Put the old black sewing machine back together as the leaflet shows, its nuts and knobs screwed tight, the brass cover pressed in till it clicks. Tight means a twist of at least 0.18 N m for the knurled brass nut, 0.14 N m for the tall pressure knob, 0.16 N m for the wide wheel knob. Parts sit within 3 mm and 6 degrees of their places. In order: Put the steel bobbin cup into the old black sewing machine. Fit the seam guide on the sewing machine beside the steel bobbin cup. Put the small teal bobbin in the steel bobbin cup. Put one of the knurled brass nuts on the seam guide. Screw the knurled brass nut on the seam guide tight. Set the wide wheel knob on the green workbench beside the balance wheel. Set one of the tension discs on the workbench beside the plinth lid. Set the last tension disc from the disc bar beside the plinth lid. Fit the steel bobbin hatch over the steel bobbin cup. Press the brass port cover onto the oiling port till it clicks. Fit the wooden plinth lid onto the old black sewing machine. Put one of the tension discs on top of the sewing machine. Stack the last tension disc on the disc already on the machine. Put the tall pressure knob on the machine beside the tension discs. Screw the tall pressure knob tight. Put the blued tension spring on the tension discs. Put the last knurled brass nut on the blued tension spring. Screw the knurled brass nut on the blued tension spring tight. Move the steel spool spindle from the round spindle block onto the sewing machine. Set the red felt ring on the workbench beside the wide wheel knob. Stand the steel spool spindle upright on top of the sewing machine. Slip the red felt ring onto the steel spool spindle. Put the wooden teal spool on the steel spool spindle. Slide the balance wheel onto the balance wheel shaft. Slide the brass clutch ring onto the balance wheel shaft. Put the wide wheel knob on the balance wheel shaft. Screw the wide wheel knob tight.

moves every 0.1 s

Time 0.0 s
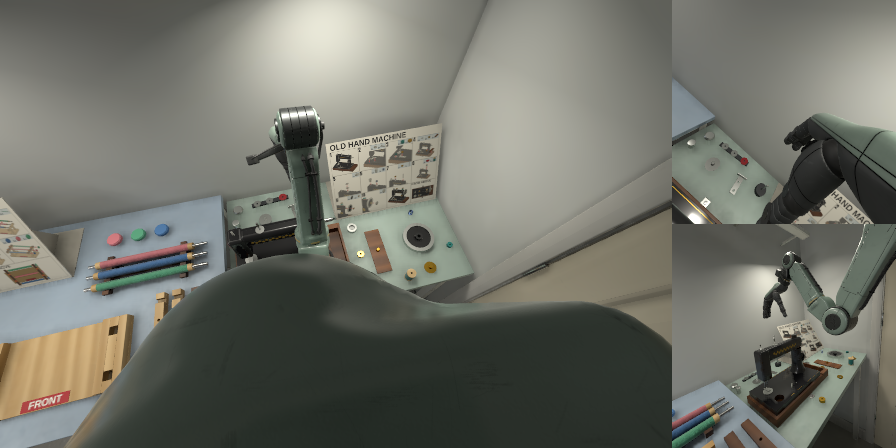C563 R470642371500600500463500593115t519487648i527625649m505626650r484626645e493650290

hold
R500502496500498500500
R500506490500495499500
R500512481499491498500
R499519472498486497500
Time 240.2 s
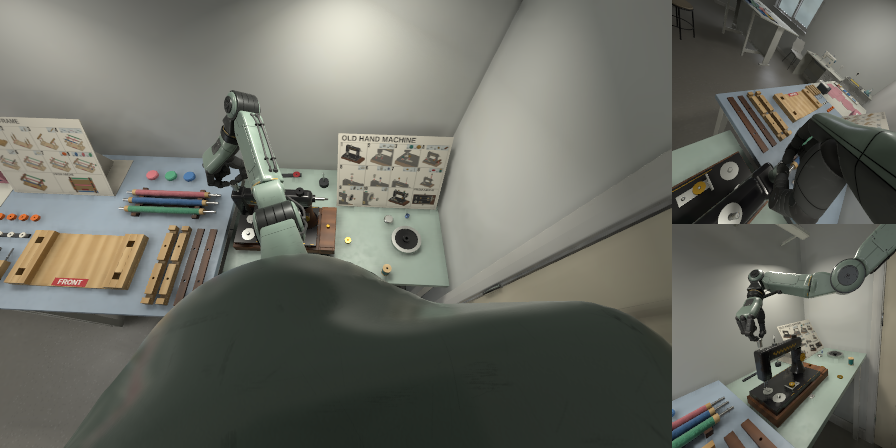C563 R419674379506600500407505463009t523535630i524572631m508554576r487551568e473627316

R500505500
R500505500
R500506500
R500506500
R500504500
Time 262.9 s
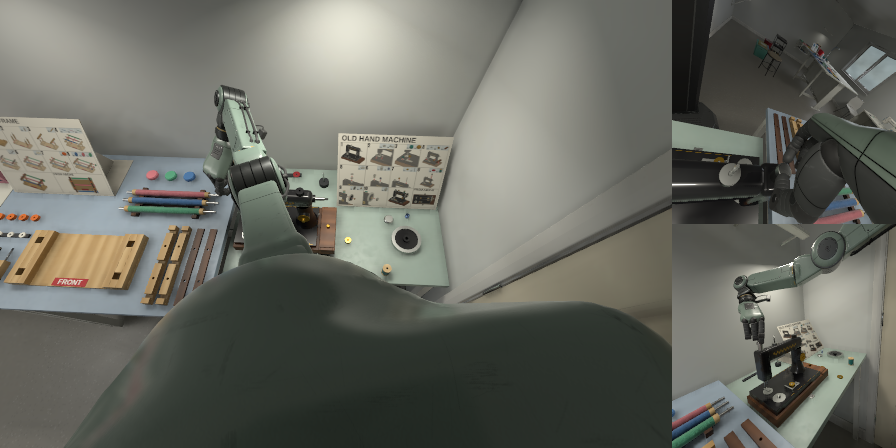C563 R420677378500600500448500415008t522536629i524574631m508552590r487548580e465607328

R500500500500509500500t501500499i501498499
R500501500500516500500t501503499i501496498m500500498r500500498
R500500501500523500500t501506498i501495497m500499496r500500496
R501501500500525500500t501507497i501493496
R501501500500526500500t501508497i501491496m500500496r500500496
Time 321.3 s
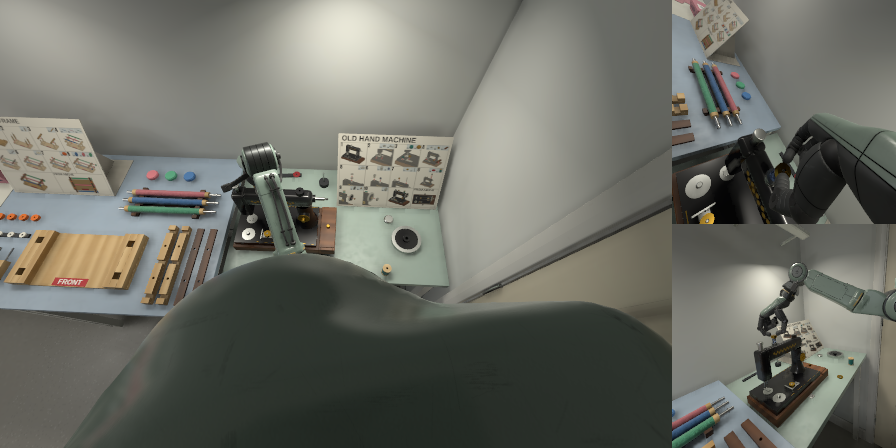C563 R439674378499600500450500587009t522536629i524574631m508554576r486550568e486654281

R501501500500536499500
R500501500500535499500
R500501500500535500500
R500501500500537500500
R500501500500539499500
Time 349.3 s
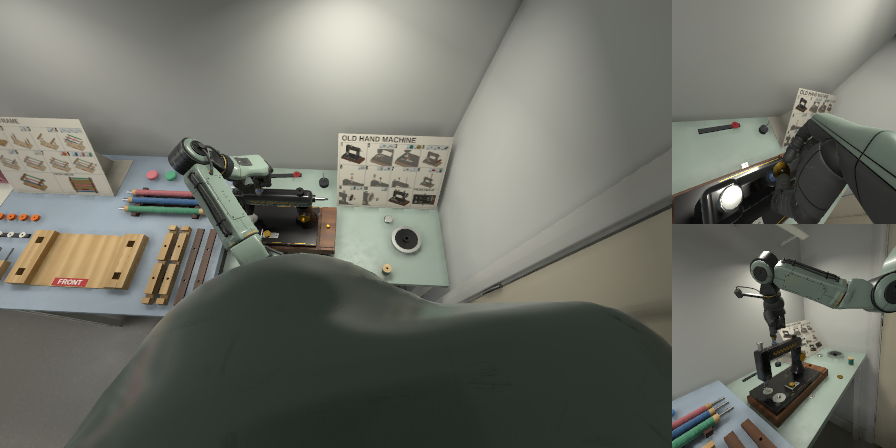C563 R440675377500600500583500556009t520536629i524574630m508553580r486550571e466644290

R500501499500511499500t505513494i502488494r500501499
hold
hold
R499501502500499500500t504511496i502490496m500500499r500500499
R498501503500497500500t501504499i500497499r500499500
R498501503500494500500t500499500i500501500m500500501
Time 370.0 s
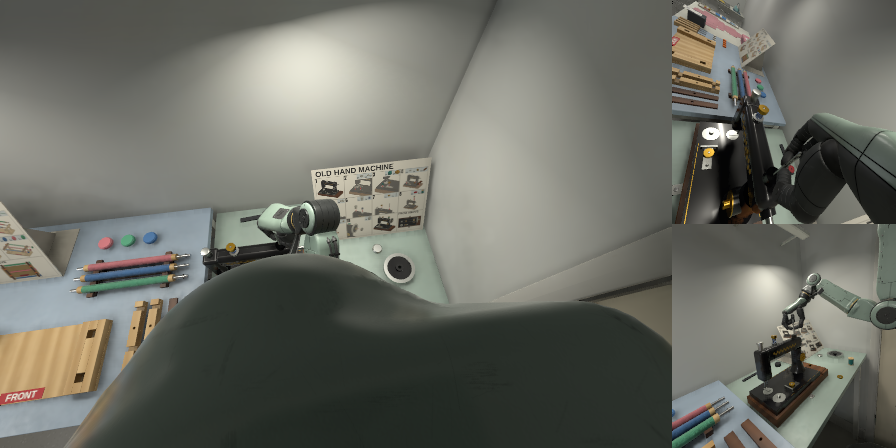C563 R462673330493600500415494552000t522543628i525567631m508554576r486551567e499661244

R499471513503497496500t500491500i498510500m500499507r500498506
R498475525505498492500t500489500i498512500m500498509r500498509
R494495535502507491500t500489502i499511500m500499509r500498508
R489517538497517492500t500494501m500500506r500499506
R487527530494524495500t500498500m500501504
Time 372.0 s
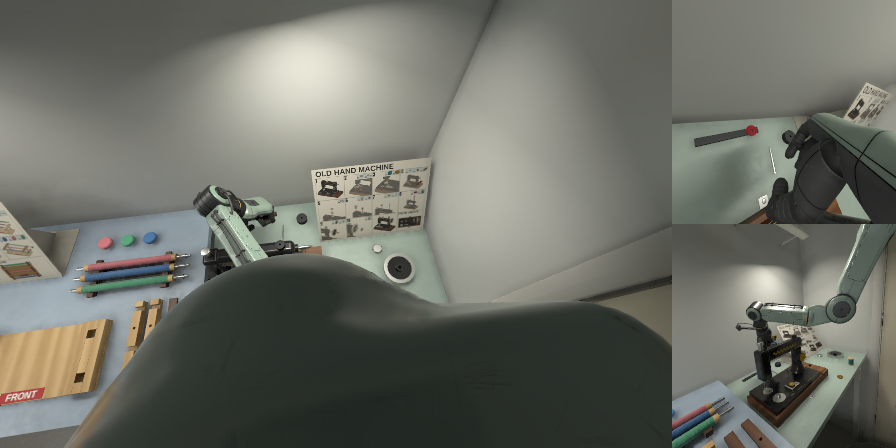C563 R435709359495598483568516572020t522529629i523584630m508553590r487548580e474652277

R495509504502510499500
R497505502501505500500
R499502500500502500500
R499500500
hold
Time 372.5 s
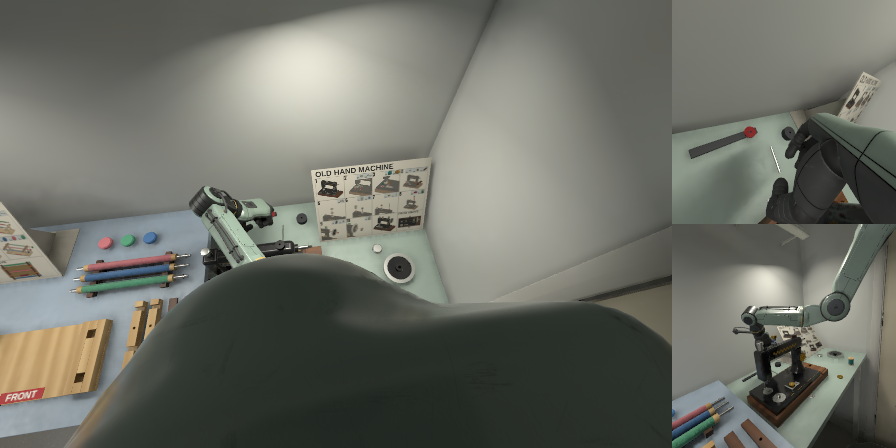C563 R433712361494599485575514565020t522529629i523584630m508553590r487548580e471650280

hold
B501500500
B509500500
B522500500
B531500500
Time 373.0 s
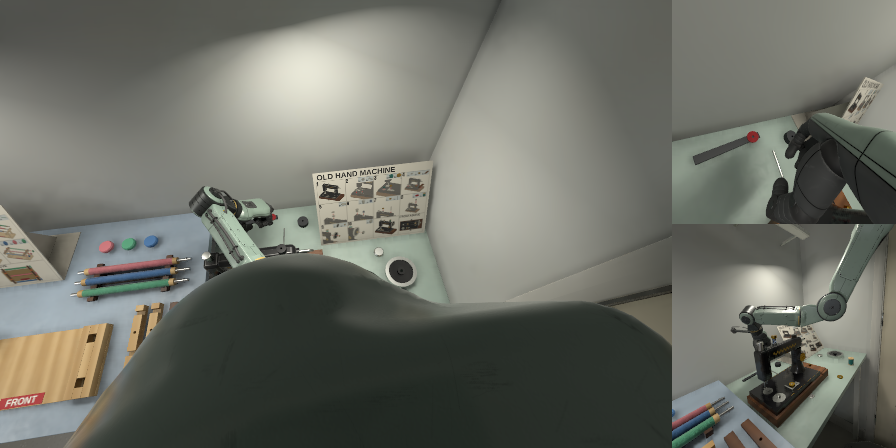C563 R432712362494599485575514565020t522529629i523584630m508553590r487548580e471651280

B531500500
B522500500
hold
hold
hold
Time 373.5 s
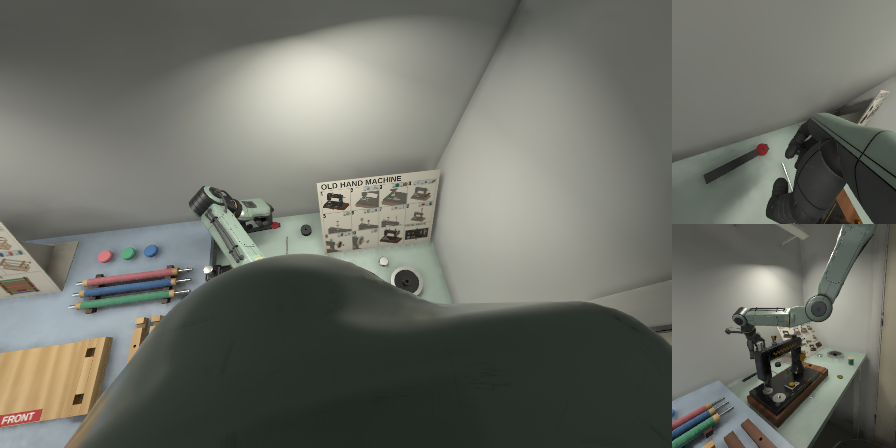C563 R433712360494599484575515565020t522529629i523584630m508553590r487548580e471650279

hold
hold
hold
hold
hold
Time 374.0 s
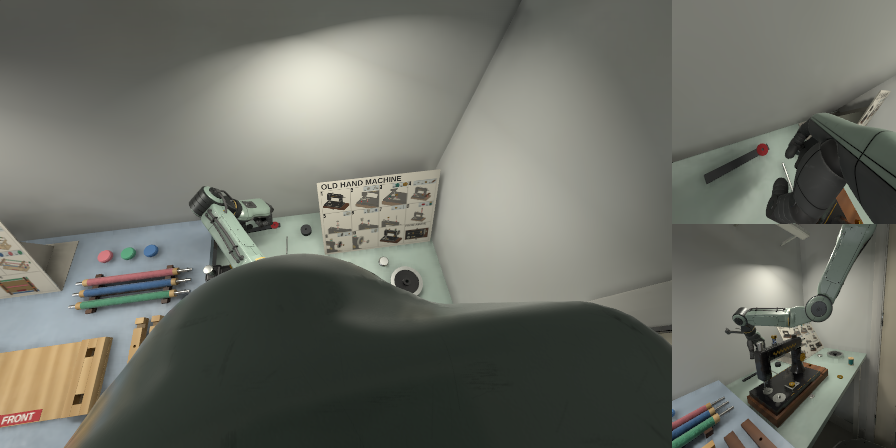C563 R433712360494599485575515565020t522529629i523584630m508553590r487548580e471650279

hold
hold
R502504501497499497500
R505507500494497494500
R509510498491495491500
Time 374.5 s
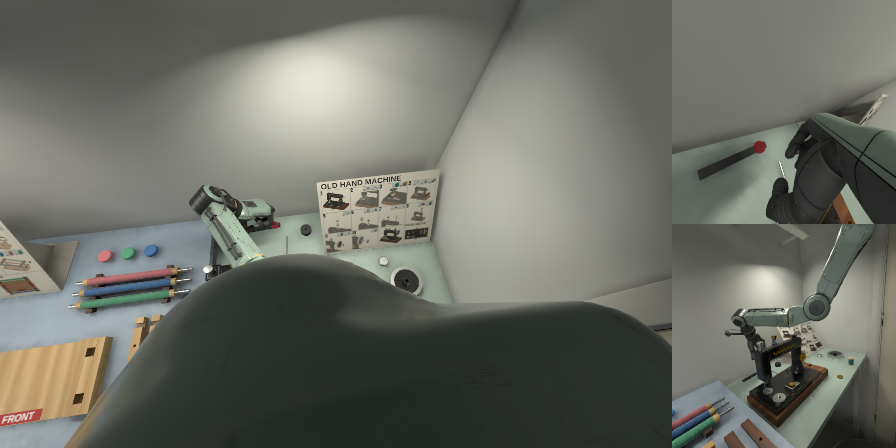C563 R435714360501598478574514566020t522529629i523584630m508553590r487548580e469649281

R513514498488494488500
R513518503490496488500
R511520507495498490500
R511520510498499492500
R508519516507503498500
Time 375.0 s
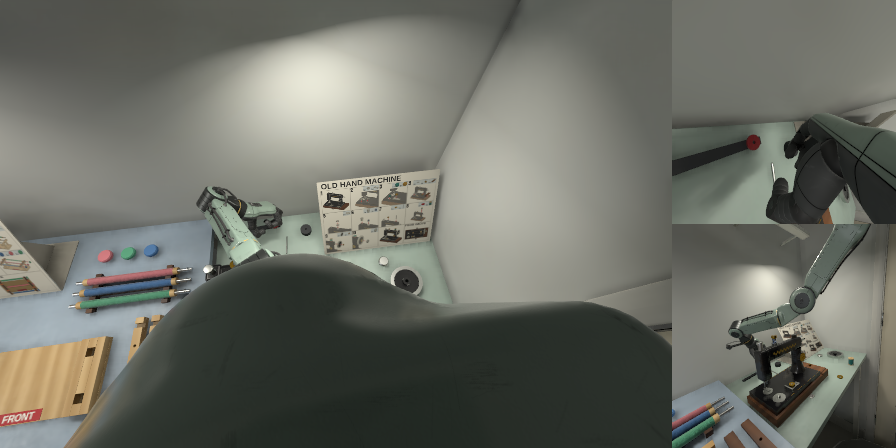C563 R442724363520593468573508568020t522529629i523584630m508553590r487548580e462641292

R503519524518508505500
R499518525522510510500
R498515523521509512500
R498515515516506509500
R499515508509503506500
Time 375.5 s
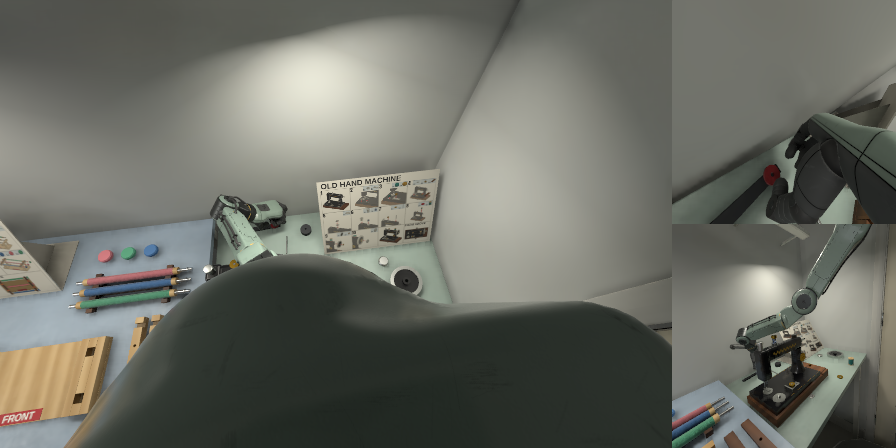C563 R441733375503600496581500558020t522529629i523584630m508553590r487548580e464642292

R499512503504501503500
R500508501
R500504500
hold
hold
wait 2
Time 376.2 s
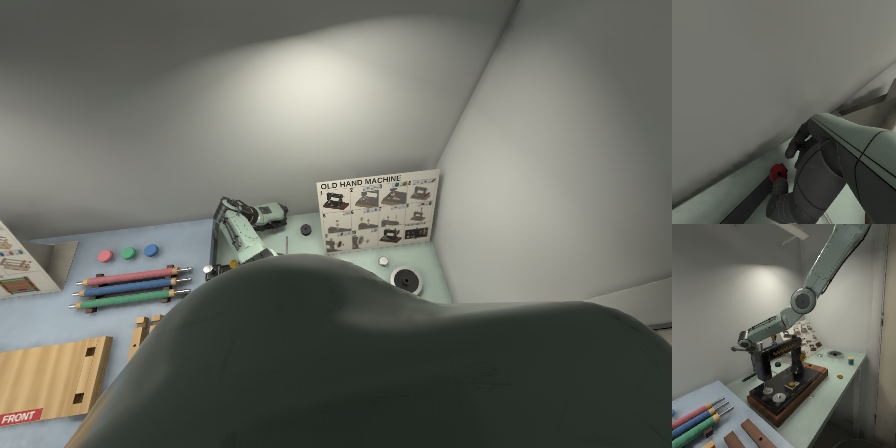C563 R441737376500600500582500558020t522529629i523584630m508553590r487548580e464642293

R500505500
R500509500
R499509500
R499506500
R500503500
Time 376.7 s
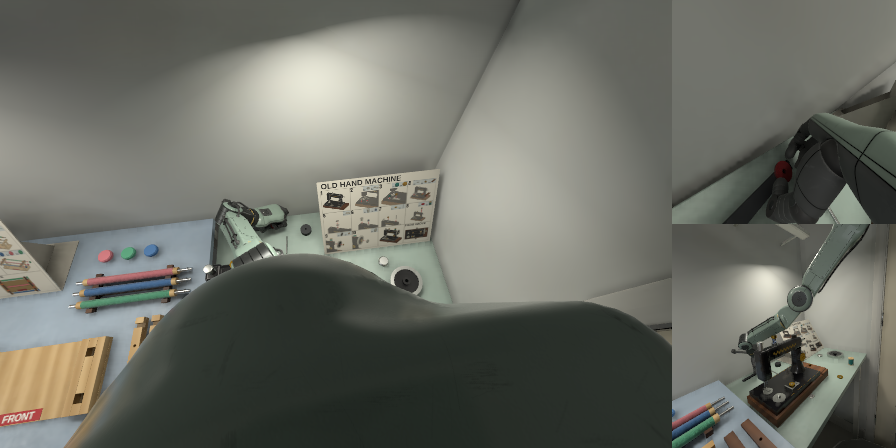C563 R440741376500600500582500558020t522529629i523584630m508553590r487548580e462639295

hold
hold
hold
Rt500502500i500499500
Rt500505500i500496500
Ri500496500
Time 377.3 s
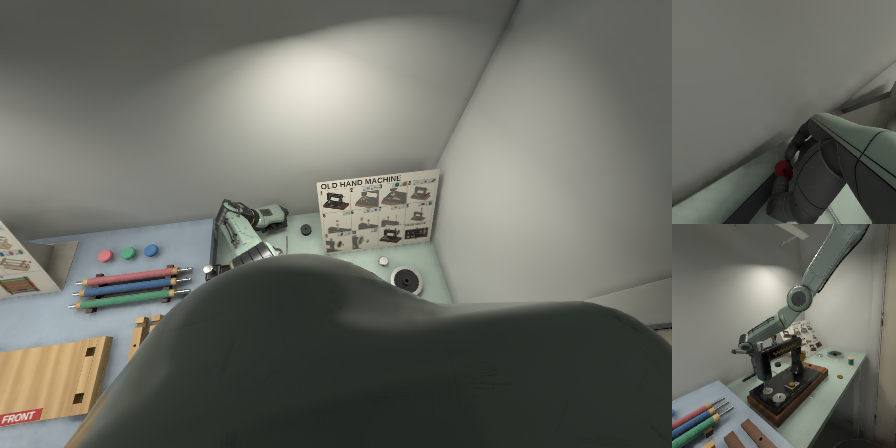C563 R441741376500600500582500558018t522531629i523583630m508553590r487548580e462639296

Ri500496500
Ri500496500
Rt500501500i501496500
Rt500502500i501496500
Rt500499500i500500501
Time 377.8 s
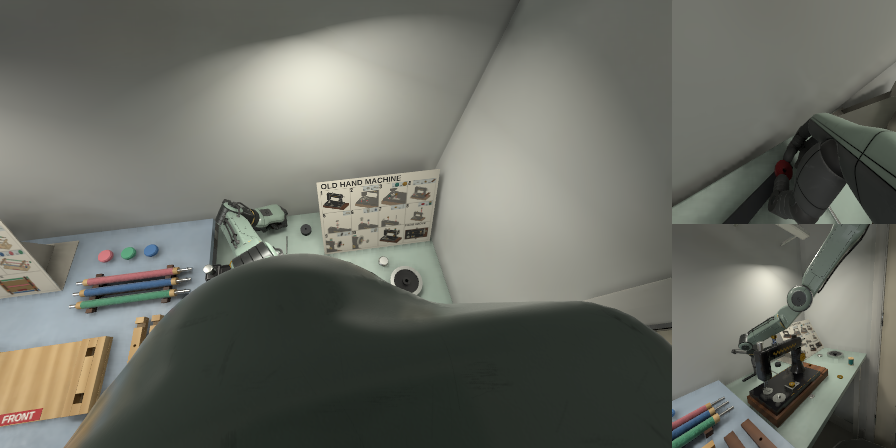C563 R441741376500600500582500558012t522534629i524577631m508553590r487548580e462639296

Rt500502499i500498499m500500498r500500499
Rt501505498i501495498m500499496r500500496
R500499500t501506498i501494497
R500493500m500500496r500500496
R501486499500500501500t500508497i501492497m500500496r500500497
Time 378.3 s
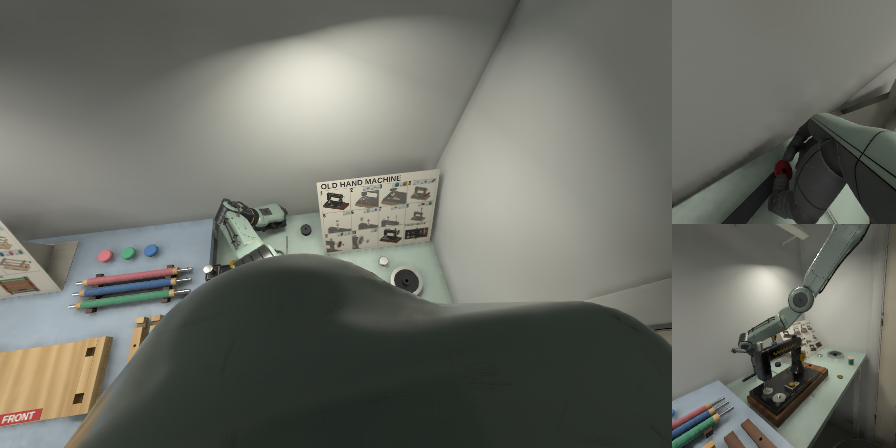C563 R441739376500600500582500558011t523534629i524577630m508552585r487548575e463640294

R504483495498499503500m500500496r500500497
R507483491495498504500m500500496r500501497
R508484489493498505500
R509484489493499505500m500500496r500501497
R515484482492503506500
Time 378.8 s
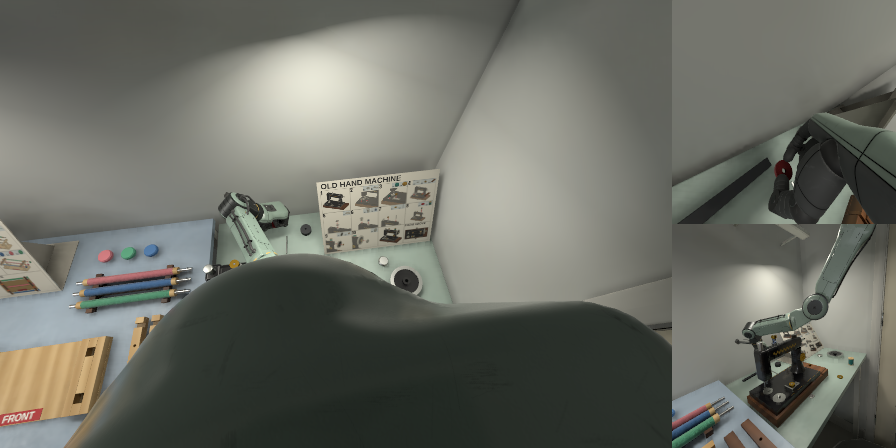C563 R444729370491599489580513558011t522534629i524577631m508552578r487549570e472649285

R521483473490508508500m500501497r500501497
R527483467488514508500
R532485464487522506500
R536489463488528504500m500501499r500502499
R538493466490530502500
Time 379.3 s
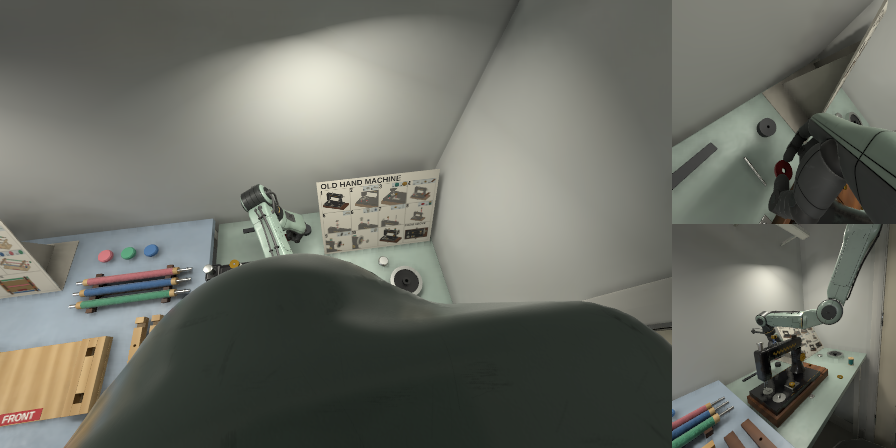C563 R460721351472593478592532521012t522534629i524577631m508554576r486552567e484655276

R542496469492530500500
R550500473496526498500
R555504476501521495500
R557507478503515492500
R557509481504511490500
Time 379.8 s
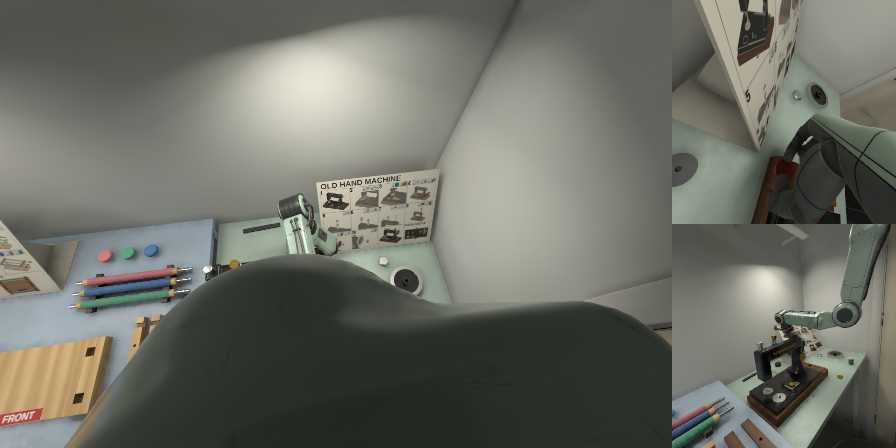C563 R486722339470595488595528484012t522534629i524577631m508554576r486552567e494659263

R556511484505509489500
R556512485504509487500
R557513486503510486500
R556516488502510487500
R553521489502510488500
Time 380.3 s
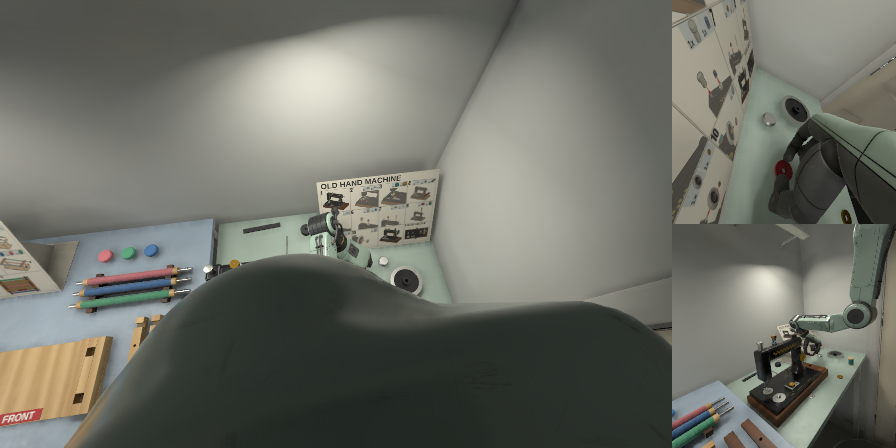C563 R520730331490600498594508466012t522534629i524577631m508554576r486552567e499661253

R545526491502509489500
R528528495501506492500
R514525498501504495500
R506517499
R502510500
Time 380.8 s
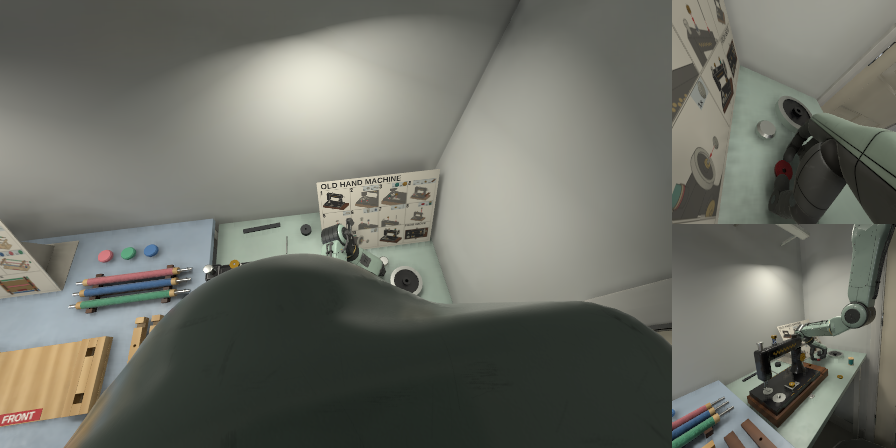C563 R532742328499600501591501458012t522534629i524577631m508554576r486552567e500660254

R500504500
hold
hold
Rt501507497i501493498
R500500500500501500500t500503499i500497499
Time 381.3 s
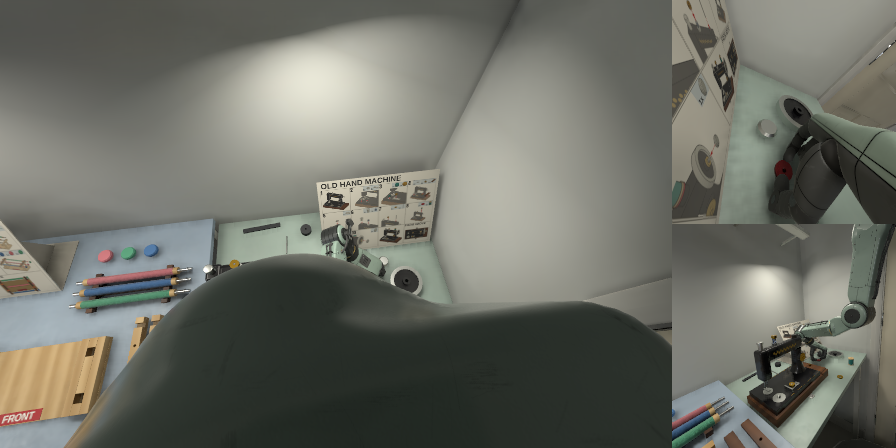C563 R532743328500600501591500458012t522534629i524577631m508554576r486552567e500660255

R500499500t500499500i500500499
R500497500500499500500i500501500
R500491500t500499500
R498483500t500498500i500504500m500499503r500499502
R487475504499497502500t500495500i499506500m500499507r500497507
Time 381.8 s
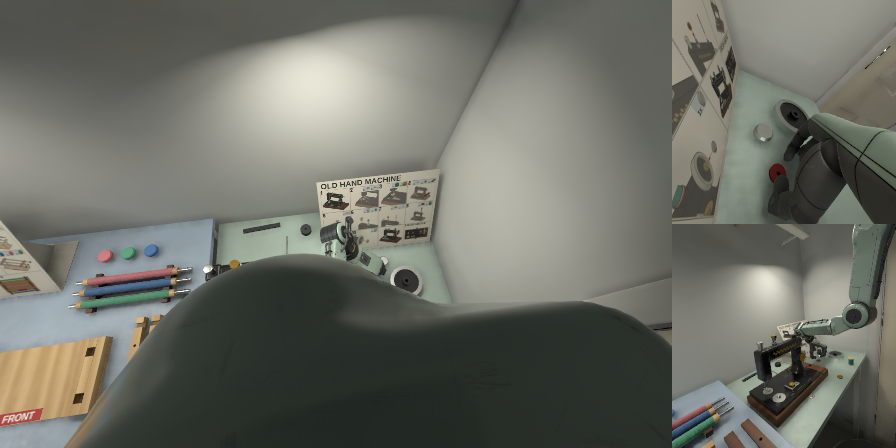C563 R532738328500600501591500459014t522532629i524578631m508554576r487552568e499661253

R474471508499494504500t500496500m500500507r500497508
R460474511498491506500i499503500m500500507r500498508
R451480514497489508500m500500506r500499505
R446485516497489509500m500499505r500500504
R445488516496489509500m500500503
